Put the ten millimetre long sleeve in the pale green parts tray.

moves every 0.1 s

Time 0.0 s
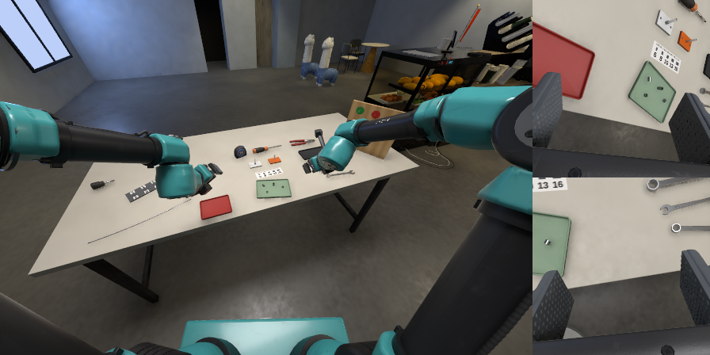C543 R553611394500573568592473530094 L448607365507567574575448541094

hold
R497501502
R493502505
R485504512499500501500
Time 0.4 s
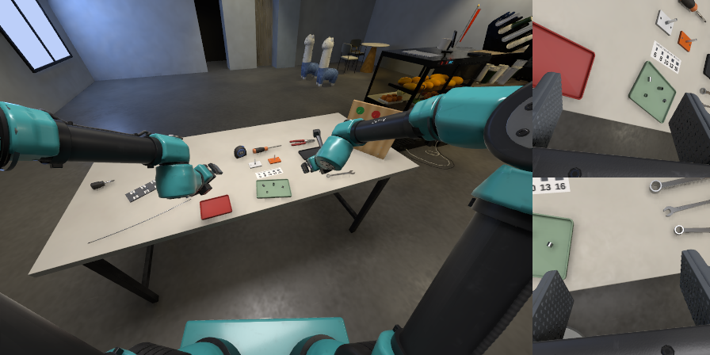C543 R551611395500573568592473530094 L448607365507567574575448541094

R476507519498500501500
R468510525496500502500
R462511530495500503500
R459513532495501503500
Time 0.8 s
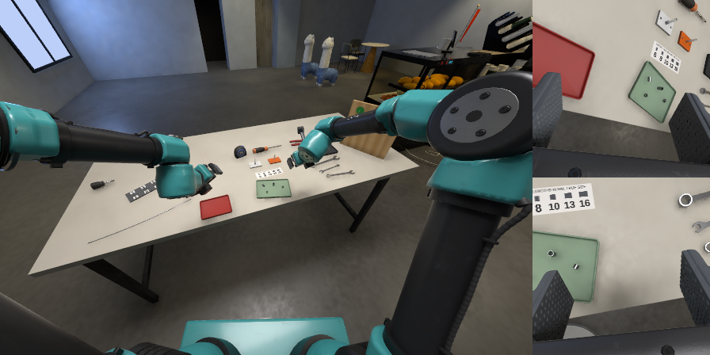C543 R536616407497578563593478531094 L448607365506567574575448541094

R459512531495501503474
R459512532494500504500
R458513533494500504500
R459515532494500504500
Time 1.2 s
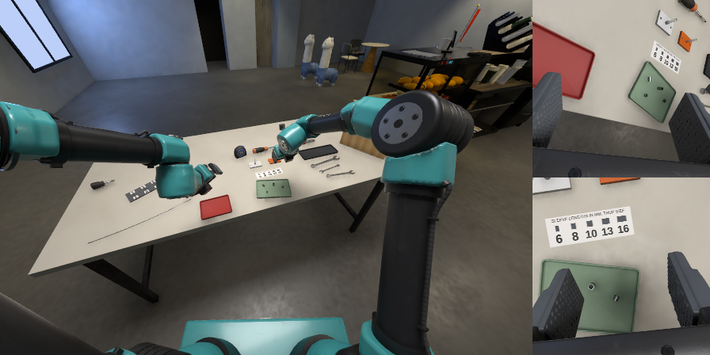C543 R517622421493583555594486532070 L448607365506567574575448541094

R460515532494500504500
R460516532494500504500
R460518533495501503500
R463520532495501503500
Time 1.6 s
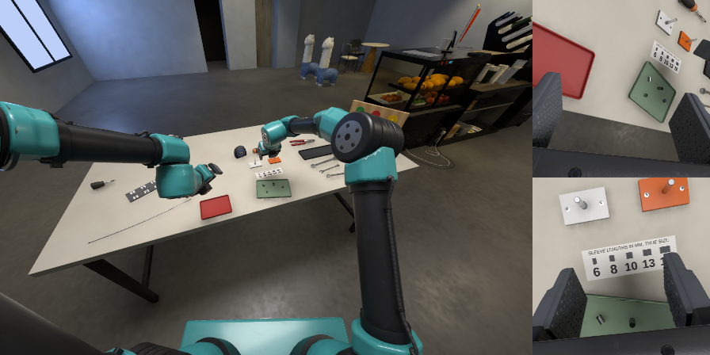C543 R502628433490587548594493532068 L448607365506567574575448541094

R463523532495500503500
R467526532496500503500
R470530532498500502500
R476532529499500501500
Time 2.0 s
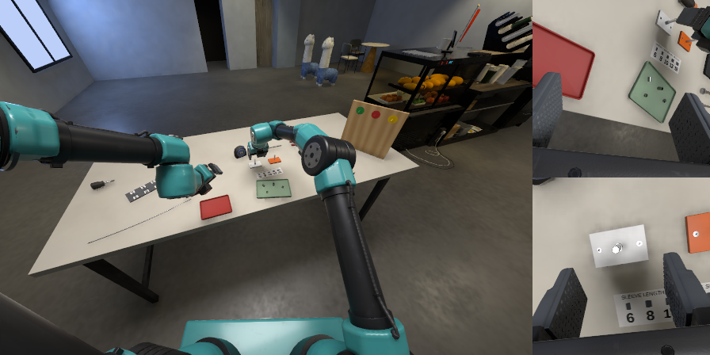C543 R486641448486590542595499532068 L448607365506567574575448541094

R484531522
R493524515
R497518510
R499510505
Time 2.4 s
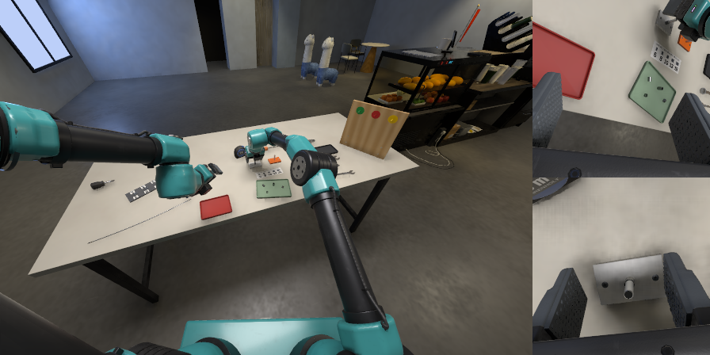C543 R482651454486590542595500532068 L448607365507567574575448541094

R500504502
hold
hold
R500500500500500500460
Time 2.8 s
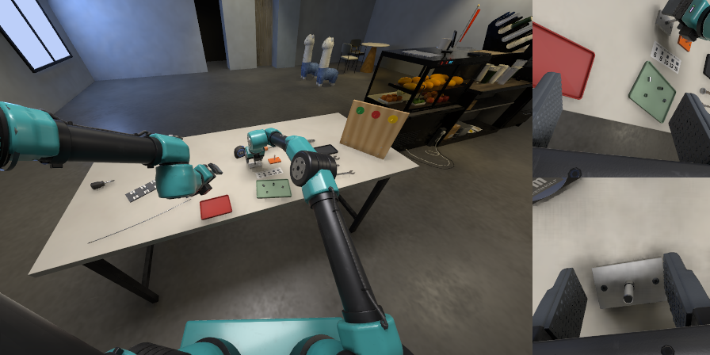C543 R482651454486590542595500532068 L448607365507567574575448541094

R501503500500500500460
R502506500500500500460
R503508501500500500463
R502508501
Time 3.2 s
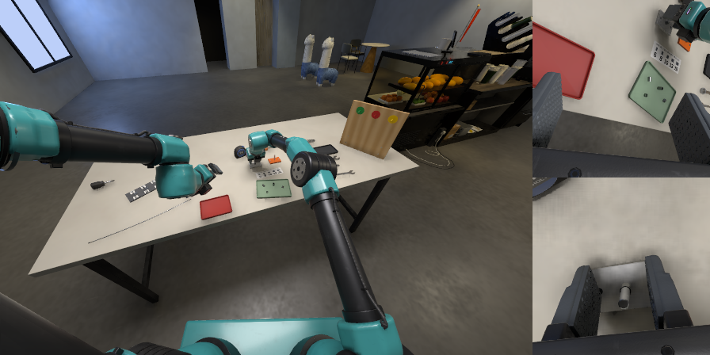C543 R483653454486590542595500532041 L448607365507567574575448541094

R501506500
hold
hold
R500500500500500501487
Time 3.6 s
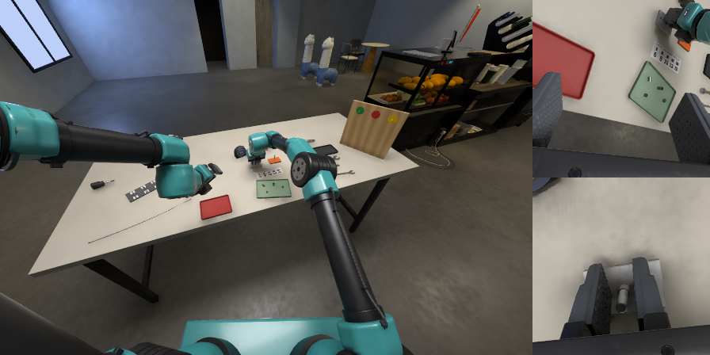C543 R483655454486590542595500532018 L448607365507567574575448541094

hold
hold
R500500500500500499497
hold
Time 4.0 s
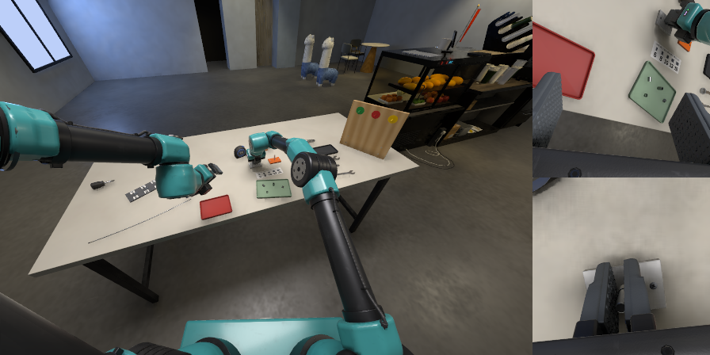C543 R483655454486590542595500532009 L448607365507567574575448541094

hold
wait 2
R500494500
R500488500
R500482500
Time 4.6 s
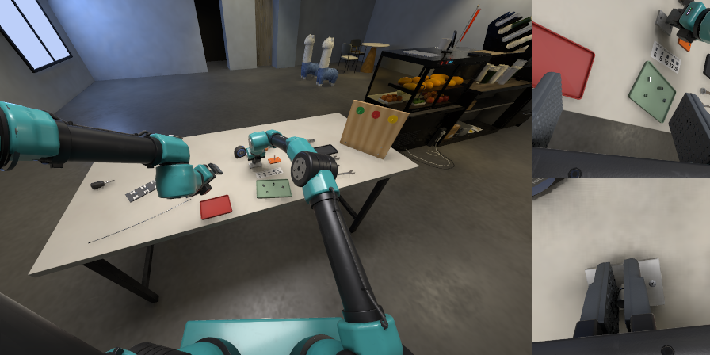C543 R483652454486590542595500532009 L448607365507567574575448541094

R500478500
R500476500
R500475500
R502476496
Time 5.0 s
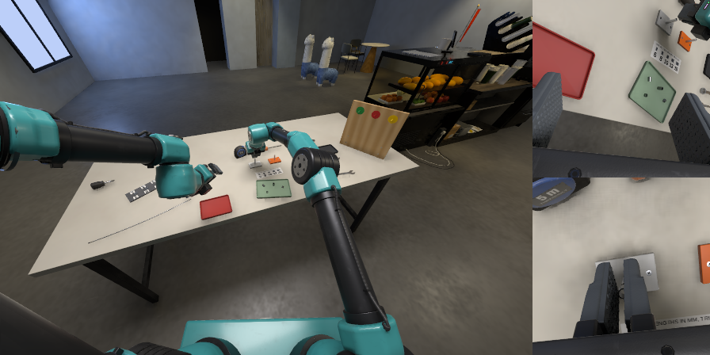C543 R483644454486590542595500532009 L448607365507567574575448541094

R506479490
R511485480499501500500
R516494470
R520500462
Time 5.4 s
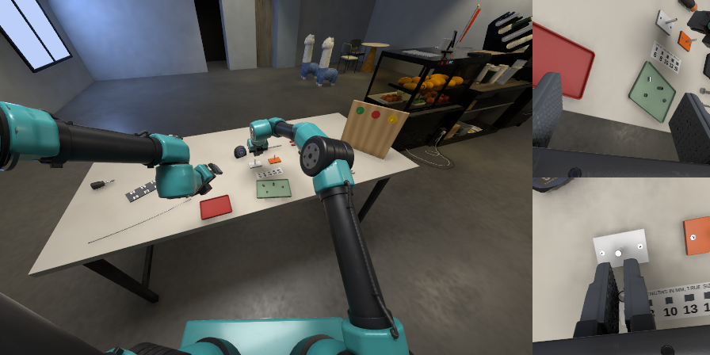C543 R488636446487590542595500532009 L448607365507567574575448541094

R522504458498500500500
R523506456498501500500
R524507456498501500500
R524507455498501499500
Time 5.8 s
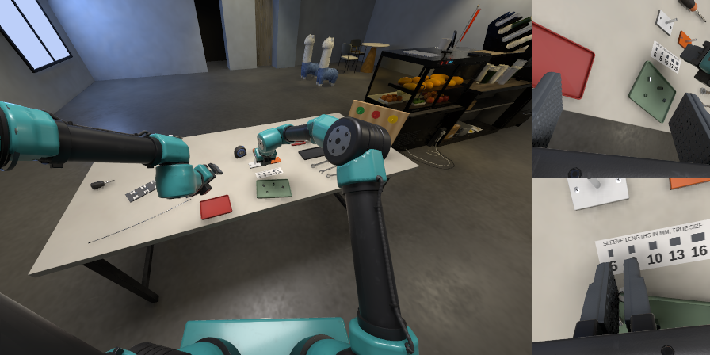C543 R498638427487591540595500531009 L448607365507567574575448541094

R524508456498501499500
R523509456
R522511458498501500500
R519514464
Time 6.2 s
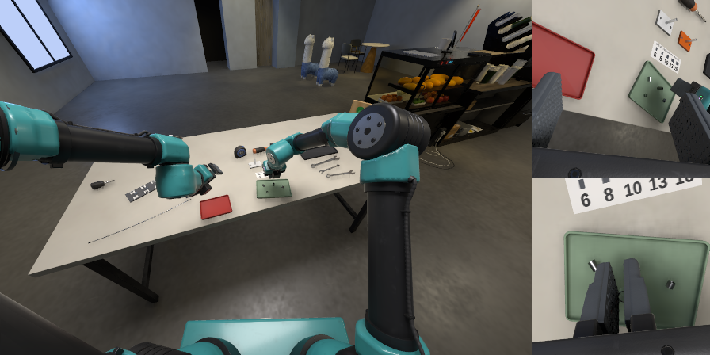C543 R508642408488591539596500529009 L448607365507567574575448541094

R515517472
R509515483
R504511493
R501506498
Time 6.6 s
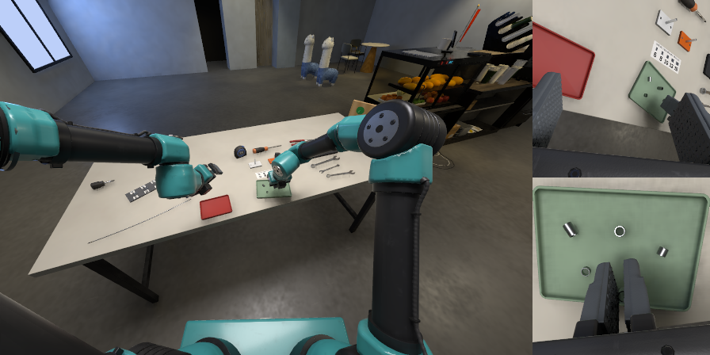C543 R512648400488592539596500529009 L448607365507567574575448541094

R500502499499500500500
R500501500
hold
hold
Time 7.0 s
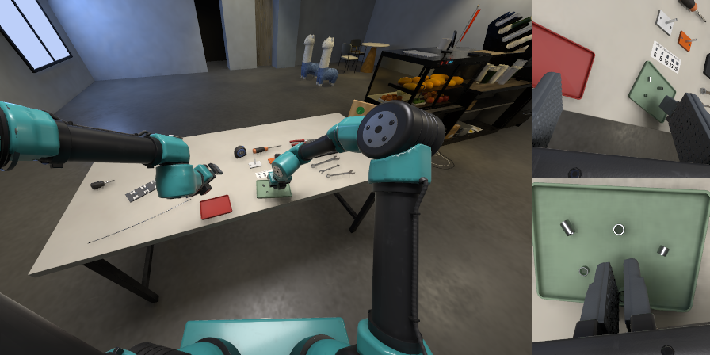C543 R512649400488592538596500529009 L448607365507567574575448541094

hold
R500504501
R500510501
R500514501
R500514500
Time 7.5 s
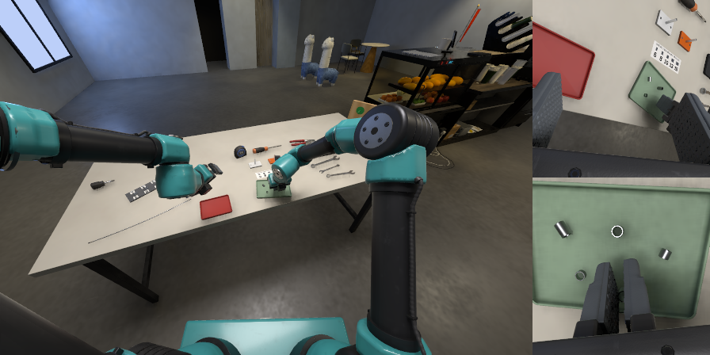C543 R512652400488592538596500529009 L448607365507567574575448541094

R499511500
R499509500
R500506500
R500504500
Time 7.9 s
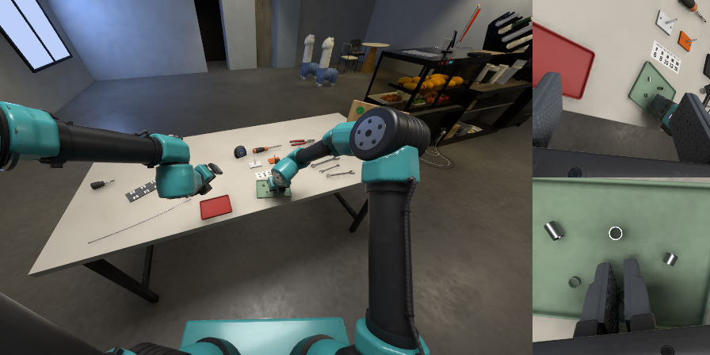C543 R512656400488592538596500529009 L448607365507567574575448541094

R500502500
hold
hold
R500501500500500500511
hold
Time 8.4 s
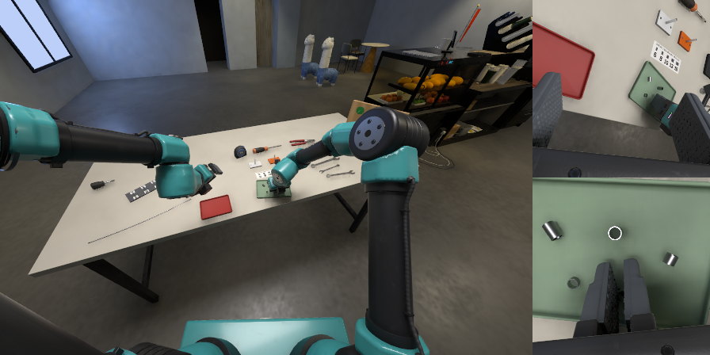C543 R512657400488592538596500529013 L448607365507567574575448541094

hold
hold
R500498500
R500494500
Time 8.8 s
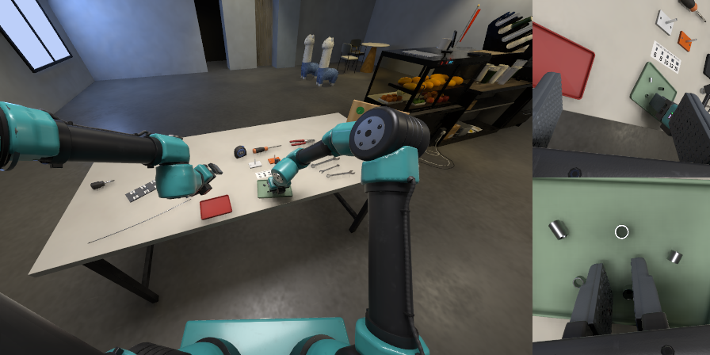C543 R512656400488592538596500529020 L448607365507567574575448541094

R500486500
R500476500
R501466497
R503459491
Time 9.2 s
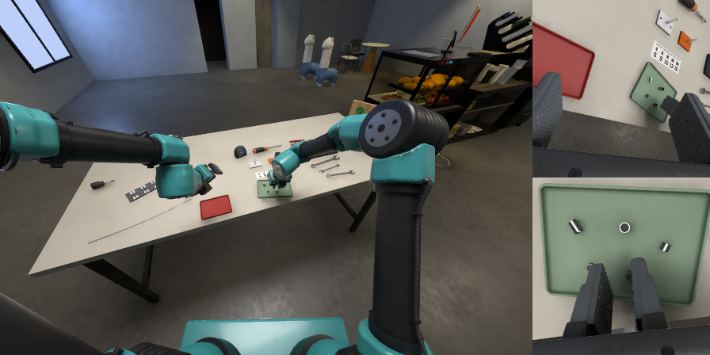C543 R512644399488592538596500529020 L448607365507567574575448541094

R504461488500500500540
R504466487
R503475489
R503483492
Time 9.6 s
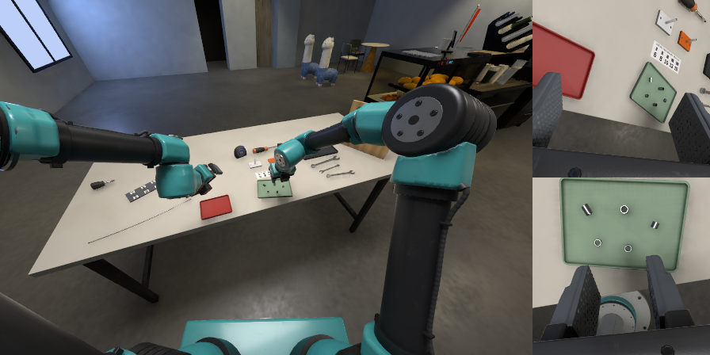C543 R514631394488592538596500529047 L448607365507567574575448541094

R501492496
R501497498
hold
hold
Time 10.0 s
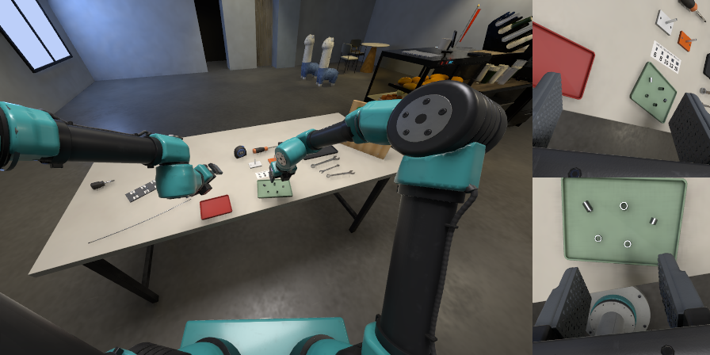C543 R514629393488592538596500529060 L448607365507567574575448541094

hold
hold
hold
hold
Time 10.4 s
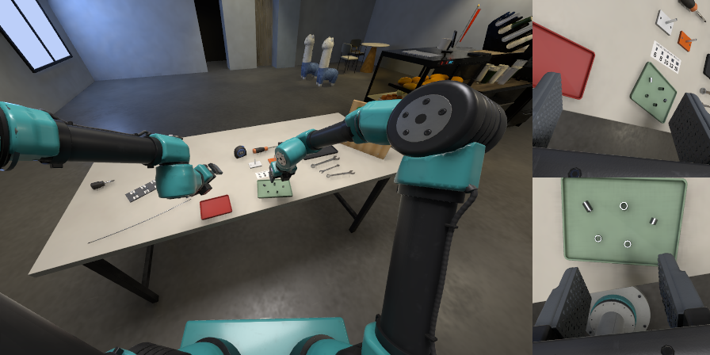C543 R514630393488592538596500529060 L448607365507567574575448541094

hold
hold
hold
hold
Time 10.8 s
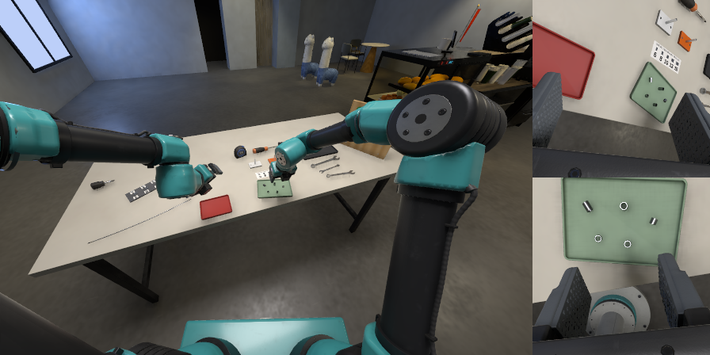C543 R514630393488592538596500529060 L448607365507567574575448541094

done
